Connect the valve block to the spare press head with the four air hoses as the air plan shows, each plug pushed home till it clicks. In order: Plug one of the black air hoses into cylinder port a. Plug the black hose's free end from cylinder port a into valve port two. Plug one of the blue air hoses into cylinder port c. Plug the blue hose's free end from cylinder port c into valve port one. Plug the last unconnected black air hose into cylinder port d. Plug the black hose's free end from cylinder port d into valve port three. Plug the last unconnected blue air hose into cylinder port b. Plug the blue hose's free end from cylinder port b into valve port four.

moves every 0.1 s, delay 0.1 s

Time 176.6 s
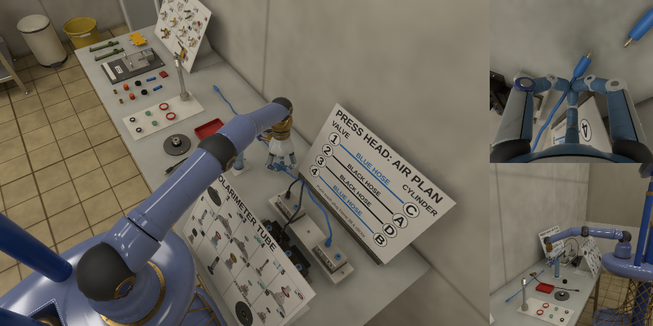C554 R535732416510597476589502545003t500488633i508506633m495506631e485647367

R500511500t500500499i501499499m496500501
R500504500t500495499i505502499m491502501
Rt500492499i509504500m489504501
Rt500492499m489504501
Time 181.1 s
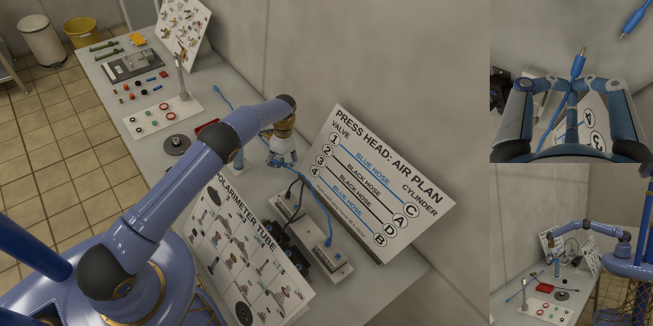C554 R534721414507598484589501546006t500489632i509506633m492506632e487631362

R492444490500504500500
R491444489500505500500
R490446485499506500500
R490449478499506499500
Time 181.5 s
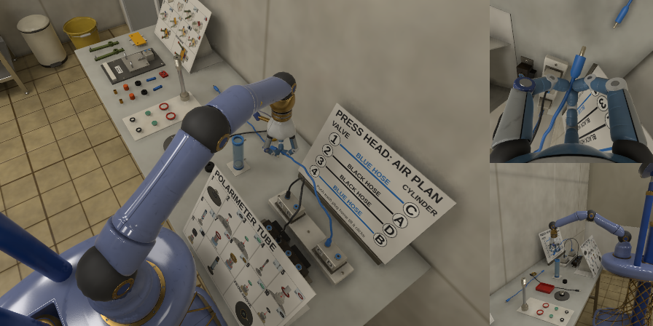C554 R530697409507599485592500540006t500489632i509506633m492506632e483613356

R489452472496505498500
R487454469492505496500
R486459469487505494500
R486465469484505492500
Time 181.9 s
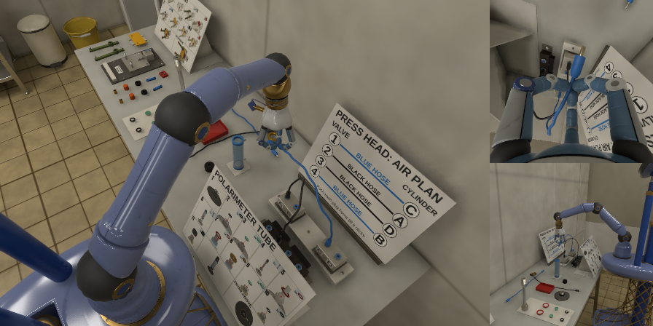C554 R525677397511597478594497533006t500489632i509505633m492506632e475597347

R487482469482506491500
R487508469482506491500
R487529470482504491500e492504510
R487540470482503491500
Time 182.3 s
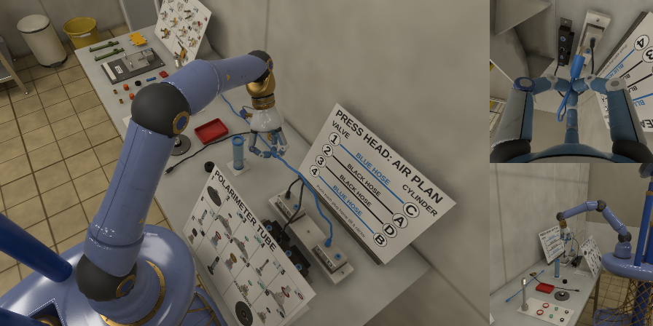C554 R520674383520587455596492527005t500489632i509506633m492507632e467592347

R492545468482502491500
R499544466482501492500
R505543464482500493500
R508542463483499493500
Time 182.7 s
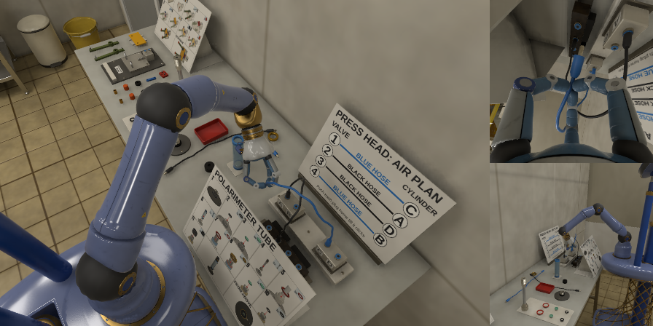C554 R519692369529569434595487528005t500489632i509506633m492507632e466598354

R507540467485499493500
R505536477489500494500
R503531487493500497500
R502524495497500499500
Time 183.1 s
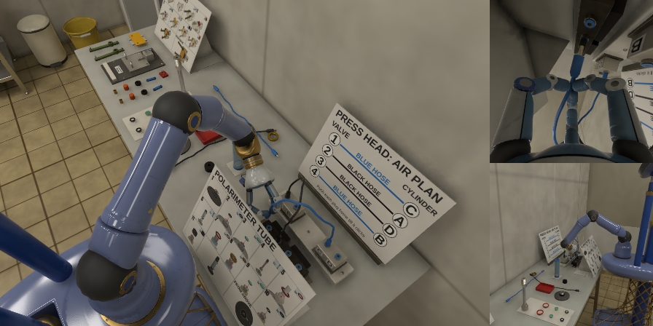C554 R522708356535552422594484531005t500489632i509506633m492507632e468611364

R500516499
hold
R500501500
hold
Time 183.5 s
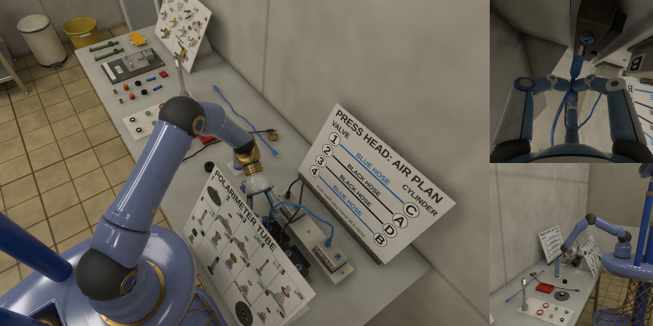C554 R522713356535550421594484531005t500489632i509506633m492507632e469617367

hold
hold
R501502501
R502504502
R502503502
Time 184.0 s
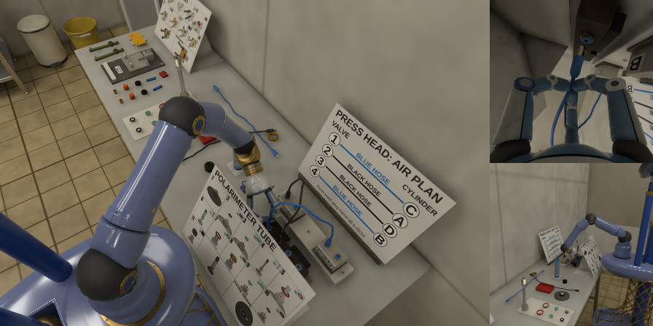C554 R522713356535551421594484531005t500489632i509506633m492507632e469617367

hold
hold
R501502499
R502503498
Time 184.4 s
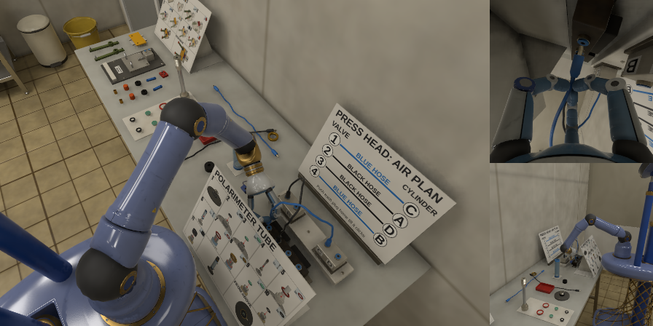C554 R523714356535551421594484531005t500489632i509506633m492507632e470618367

R502504497
R502504497
R502503497
R502502497
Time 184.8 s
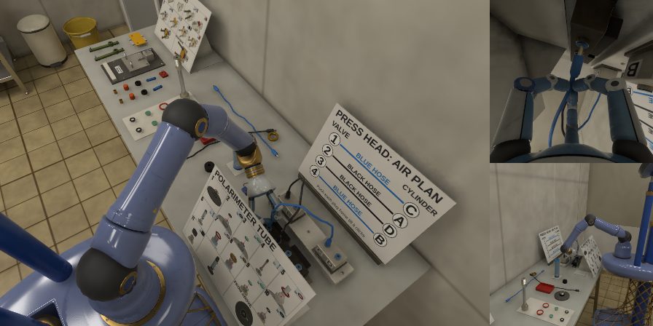C554 R524716355535550421594484531005t500489632i509506633m492506632e471619368

R502502497
R502502497
R502502498
R501502499
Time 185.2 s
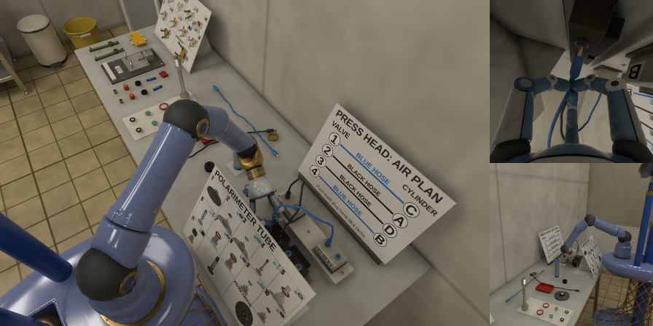C554 R525717354535551421594484531005t500489632i509506633m492507632e471620368

R500502500
R498501501
R496501504
R495502505i493495495
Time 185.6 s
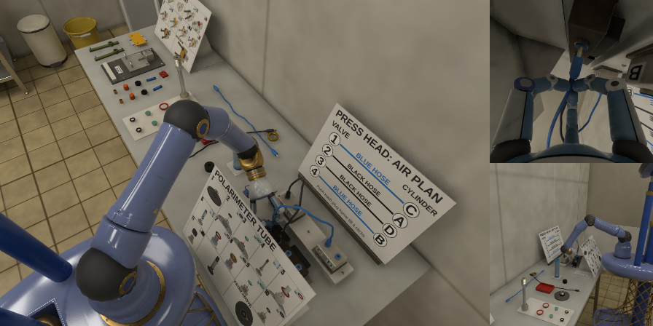C554 R525717354535551421594484531005t500489632i509506633m492507632e471620368

R497504504
R499505502
R499506501
R499507501i492494494m506495496
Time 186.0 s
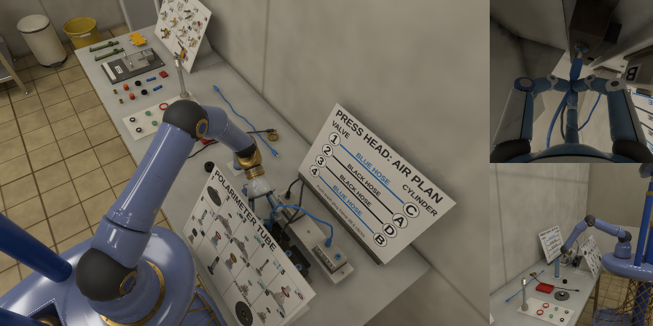C554 R524717355535550421594483531005t500489632i508506633m492506632e471621368

Rm506495496
Rt500505498
Ri492493493m506495496
Rt500506497
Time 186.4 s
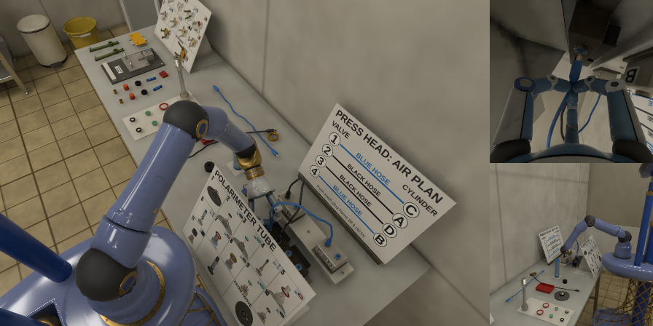C554 R523718356535551421594483531004t500489631i507507633m492506631e471621368

hold
hold
R500501500
R499496501m506494496
R499494502
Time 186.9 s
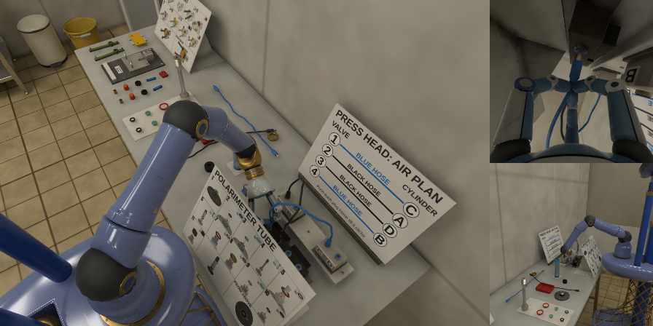C554 R523718356535551421594484531004t500490631i507507633m493506630e471621368

R498494502
R499495501
Rt500505497m506495496
hold
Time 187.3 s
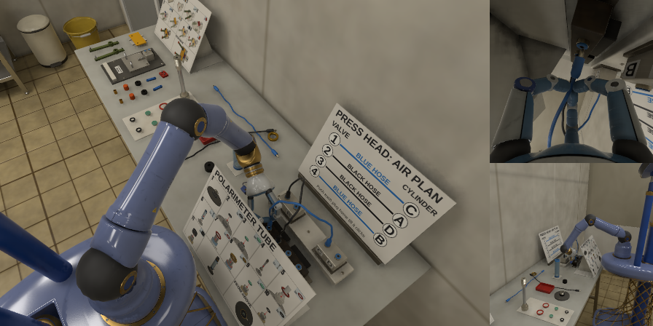C554 R523715356535551421594484531004t500489631i507507633m493506631e470619368

Ri493493493
R500499500501500500500
R500498497505500502500
R500498495510500504500e507479484
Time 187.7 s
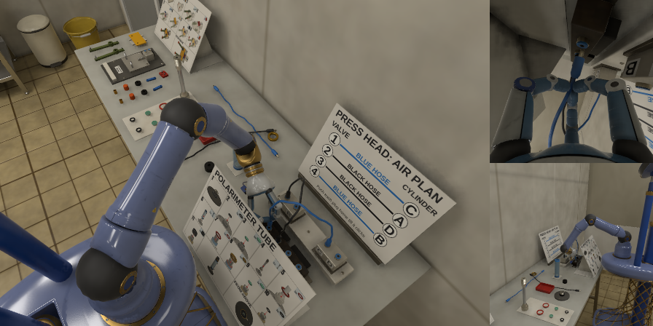C554 R523715356535552422594484531004t500489631i507507633m493506631e470619368

R500498496508500503500
R501499498
hold
R500500500500500501500
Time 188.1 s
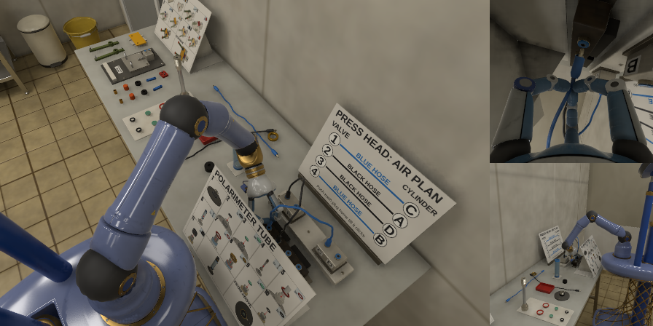C554 R523715355533559427594484530004t500489631i507507633m493506631e472613363

hold
hold
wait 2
R501500499
hold
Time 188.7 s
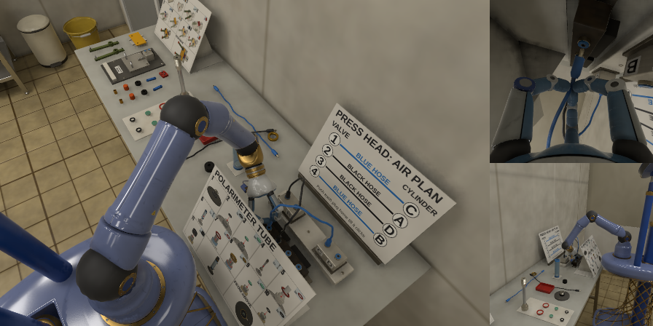C554 R523715355533560427594485530004t500489631i507507633m493506631e472613363

hold
hold
R500501498505500502500
R501501496509500504500
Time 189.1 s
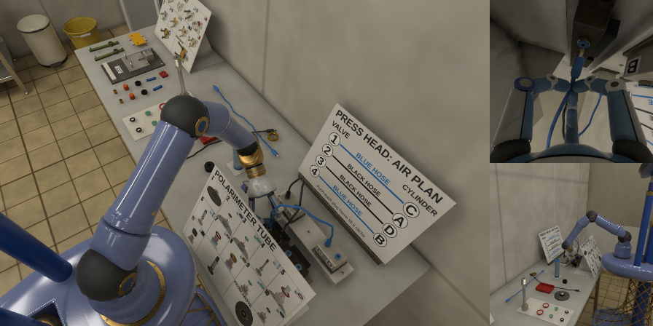C554 R523715355532560427594485530004t500489631i507507633m493506631e472613363

R502500495511500504500
R502500495511500504500
R501500497507500503500
R500500499
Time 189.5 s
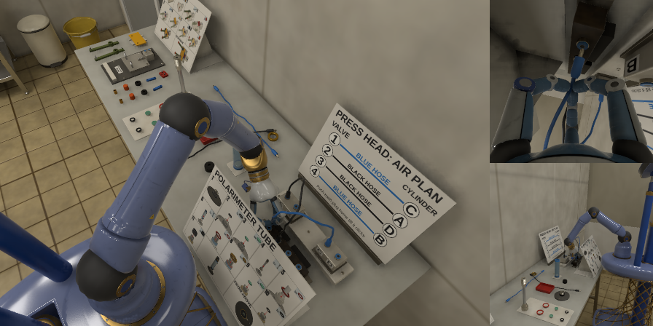C554 R524716353529572437595486528004t500489631i507507633m493506631e474606357

hold
hold
hold
R501502499
R501503497
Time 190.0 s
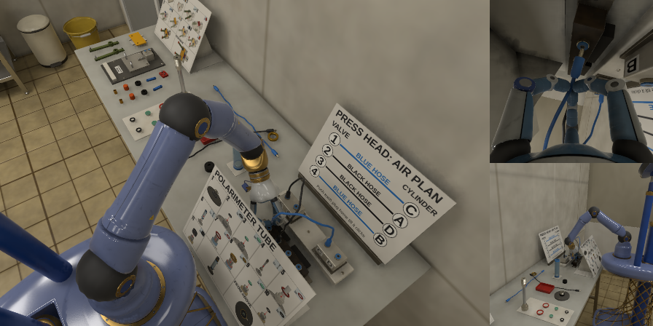C554 R524716353528573438595487528004t500489631i507507633m493506631e474605356

R502503496
R502503497
R502503498
R502503498
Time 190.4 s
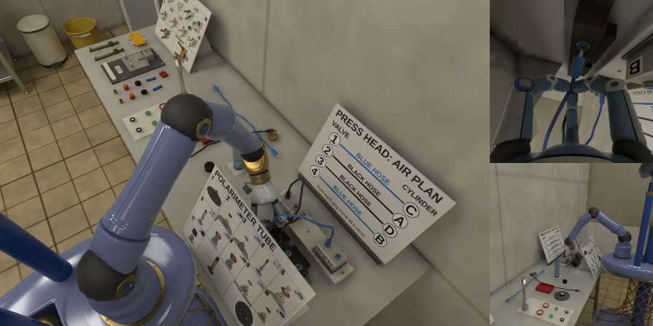C554 R524717352528573438595487528004t500489631i507507633m493506631e475606356

R502502497
hold
R500501499
R500500501
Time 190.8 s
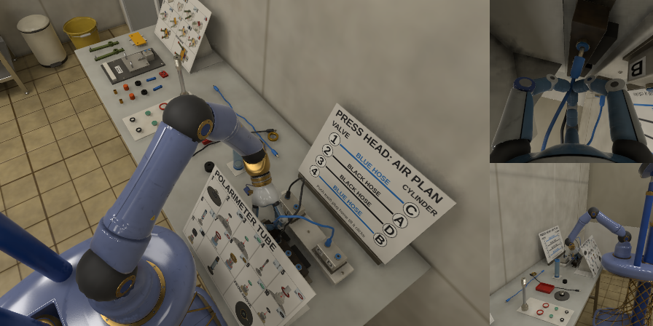C554 R525718351528573438595487527004t500489631i507507633m493506631e475606356

R498500503
R496499506
R496499507
R496500507
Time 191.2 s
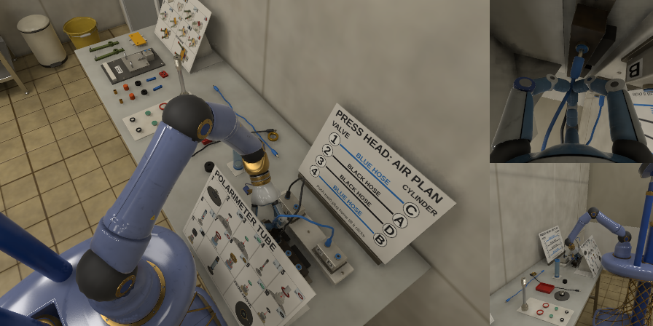C554 R524718352528573438595487528004t500489631i507507633m493506631e475607357

R498502505
R499504503
R500505501i493493493
R500505500
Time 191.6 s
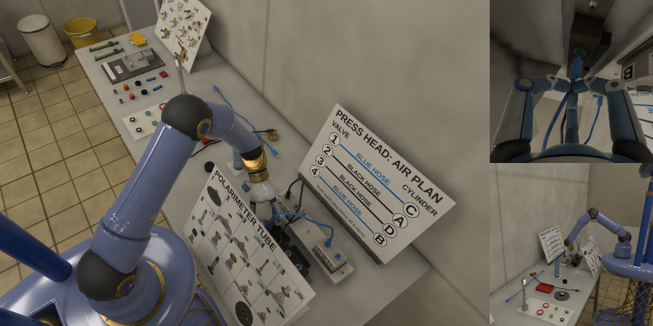C554 R523719354528573437595487527004t500489631i507507633m493506630e474608358

Rt500506497i492493493
Rm506495496
Ri492492493
Rm507494496
Rm506495496
Rt500501499i497495495m502497498
Rt500493501i507501499m493503501
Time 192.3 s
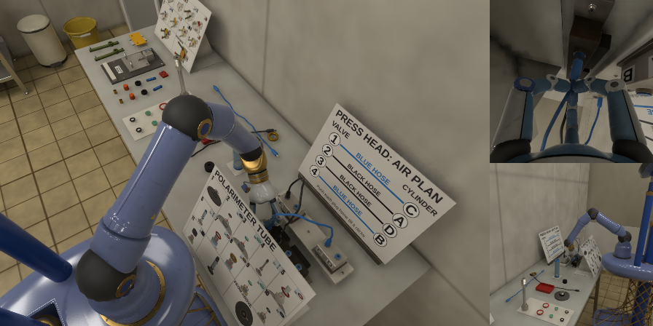C554 R523719354528573438595487527004t500489631i507507633m493506630e475608358

Rt500487502i514505500m487506502
Rt500487503i515506501m486507503
Rm490505502
Rt500497500i505502501
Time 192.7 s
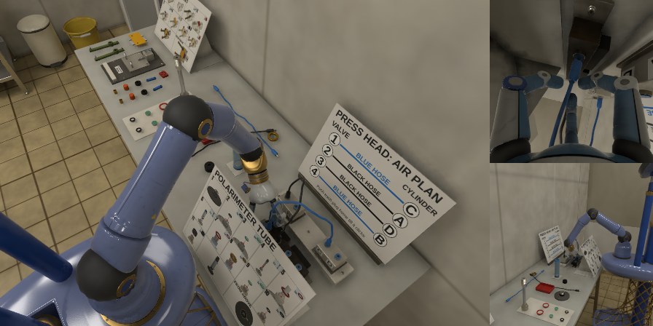C554 R523720355528573438595487528028t500477633i519511632m481511632e475608358

hold
hold
hold
R500500500502501500500
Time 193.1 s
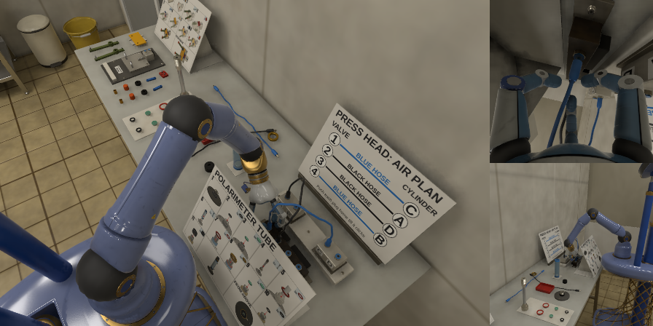C554 R523720354528573438595487528034t500475632i522512633m478513633e475608358

R500499501510508501500
R500499501519516502500
R500499500524520502500i499500500
R500498500525521502500
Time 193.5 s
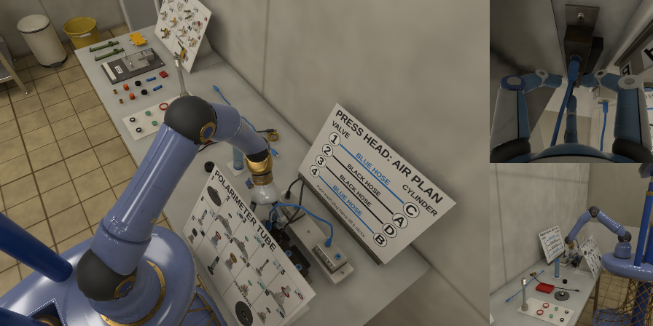C554 R523720355518584448598485510034t500475632i522512633m478513633e477605353

R500498501525521502500
R500499500525521502500
R499500500524520502500
R499501500523519502500
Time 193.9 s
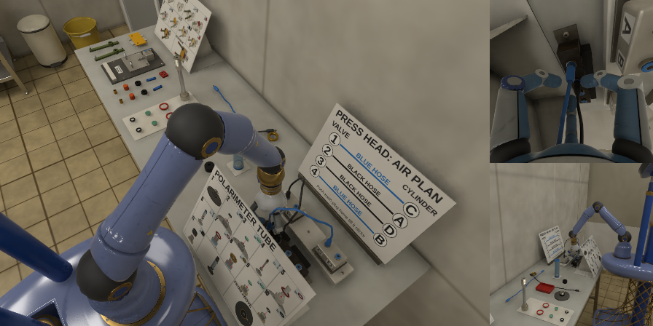C554 R522721356504597477597490476033t500475632i521512633m478513633e482596340

R500505500518515502500
R500510500512510501500
R500515500507505501500
R499517500
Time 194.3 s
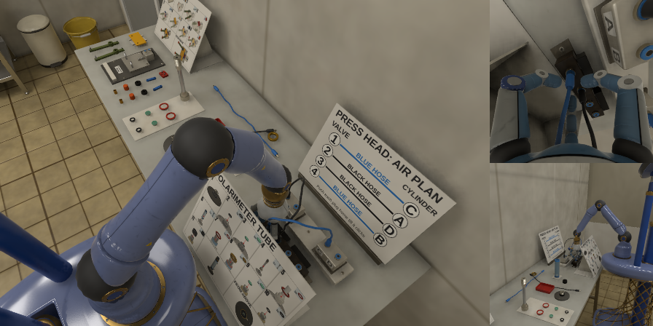C554 R522724357500600499590499457033t500475632i521512633m478513633e486594329

R500511499
hold
hold
hold
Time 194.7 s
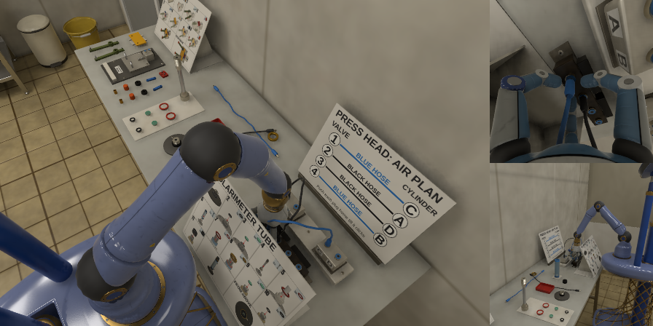C554 R521727357500600500590500456033t500475632i521512633m478513633e489596329

R500501500
hold
hold
R499500500
Ri499500500
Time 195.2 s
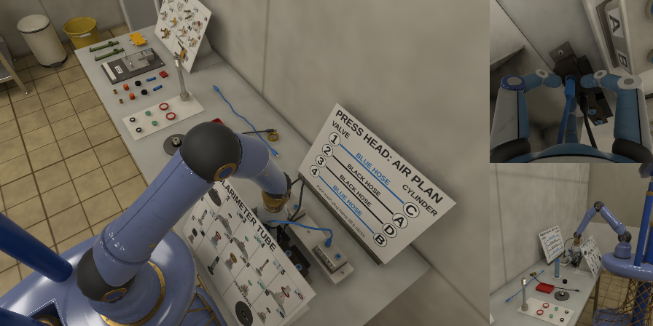C554 R522728357500600500590500456033t500475632i521512633m478513633e489596329

R499500500t500505500i495497500m504497500
hold
Ri495497500m504497500
Rt500503500i495497500m505498500
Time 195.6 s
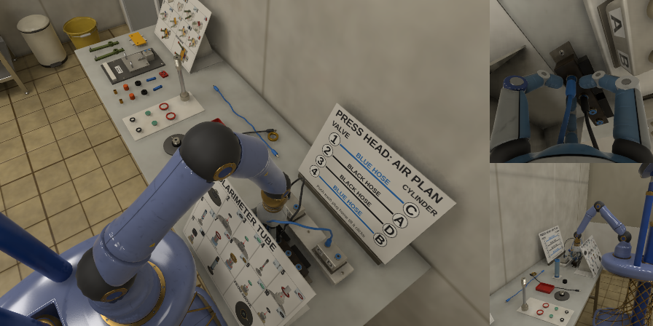C554 R521728357500600500590500456027t500479632i518510633m481511633e489596329

Rt500503500i495497500m505498500
Rt500503500i495497500m505498500
Rt500504500i495497500m505497500
Rt500504500i495497500m504497500
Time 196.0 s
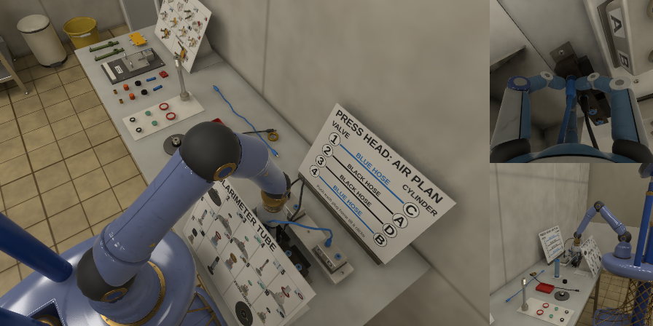C554 R521728357500600500590500457016t500482633i512507633m486509633e489596329

Rt500504500i500500499m504497500
Rt500502498i495497496m505497497
Rt500508494i486492489m512493490
Rt500510492i483490486m515491486
Ri484491487m514492488
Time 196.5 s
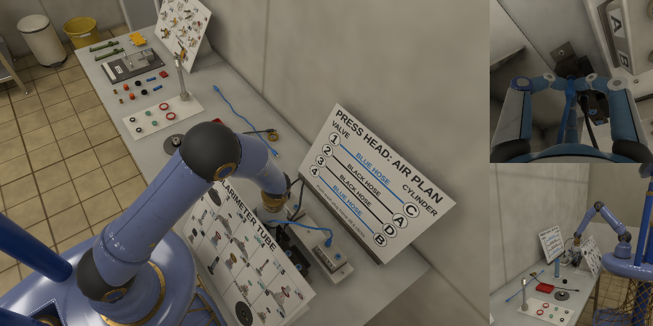C554 R521728357500600500590500456010t500485632i510506633m489506633e489596329

Rt500510493i483491486m515492488
R499500499t500512492i481490484m517491486
R499502499t500513490i480489481m518490483
R499505500t500514490i479488481m519489483
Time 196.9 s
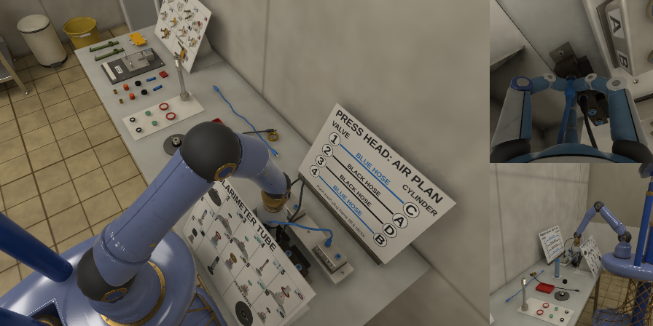C554 R521728357500600500590500456009t500486632i510505633m489506632e489596329

R499507500
R499509499
R499510499
R499510499
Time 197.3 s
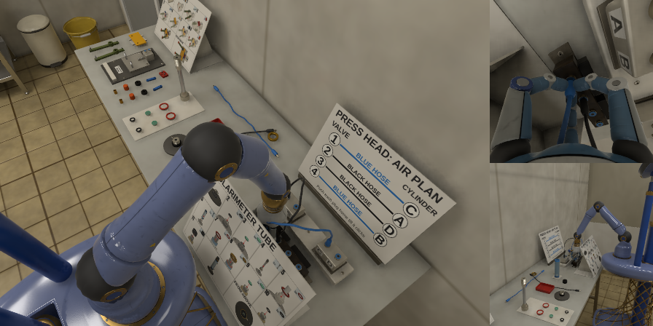C554 R521729357500600501590500456009t500486631i510506632m489506632e490597330

R498510499
hold
R498510499
hold
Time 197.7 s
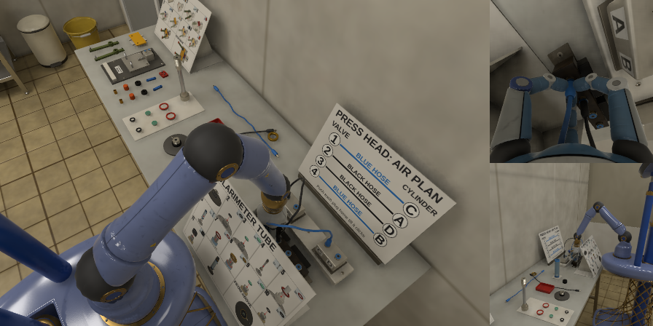C554 R521730357500600501590500456009t500486631i510506632m489506631e490598330

hold
R498507499
R498504499
R498502499
R498501499
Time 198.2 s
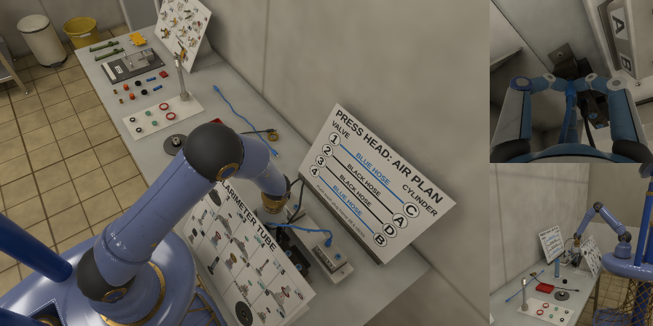C554 R522730357500600500590500456009t500486631i510506632m489506631e490598330

R498500499
R498499499
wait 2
R499502499
R499504499t500510493i483490486m515491487
Rt500504498i494496496m506497496
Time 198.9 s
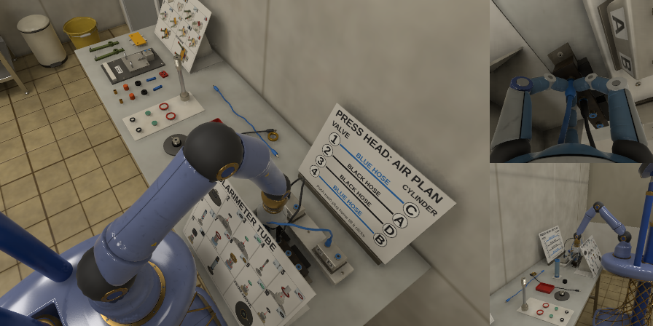C554 R521730357500600500590500457009t500486631i510506632m490506632e490597330

R498500499t500499500i500500501m500500501
R498490499t500498500i501501500m499501500
R499479499t500498500i502501500m498501500
R502470501t500498500i501501499m498501499e488483488
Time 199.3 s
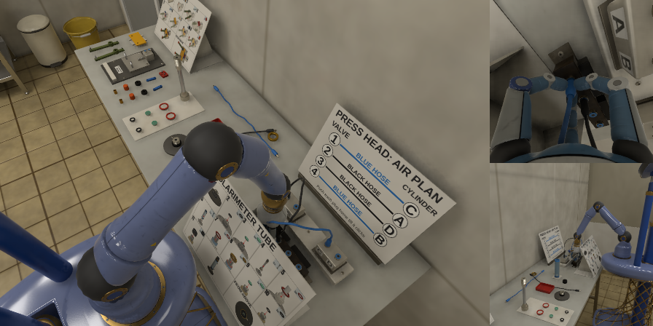C554 R521728357500600500590500456012t500485631i512507634m489507633e489596329

R504466502t500495500i506503499m494503500e487483487
R507464504t500489501i511506500m490506501e487484489
R508465505t500485503i514508500m486508501e487487491
R506477504t500484507i516510507m484509507e492492495
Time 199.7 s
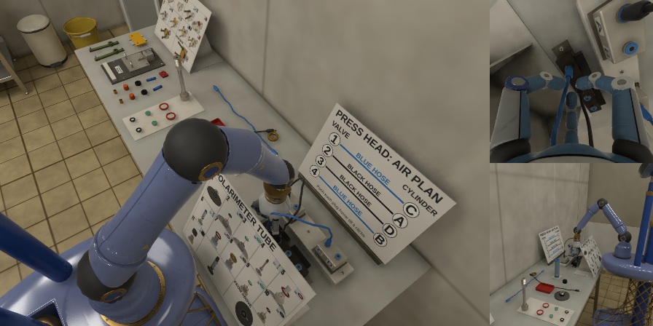C554 R523715358500600500590500456023t500479632i517509633m484510632e483589324

Rt500485511i514509510m485508510e498498498
Rt500491508
R500500500
Rt500498501
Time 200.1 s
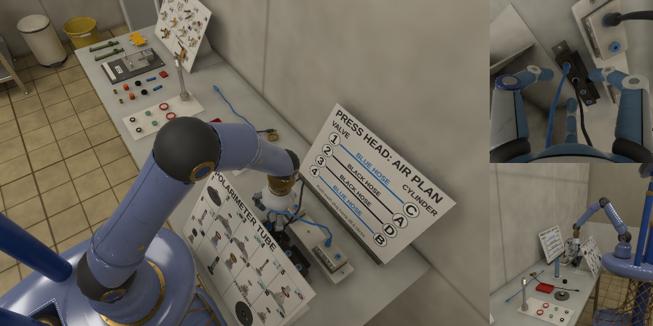C554 R524709359500600500590501456062t500461642i534520642m466520641e481587323

Rt500497501
Rt500500499
R497500506500493500500t500506495i495497493m505497494
R492499518500481499500t500507492i491495490m506497492
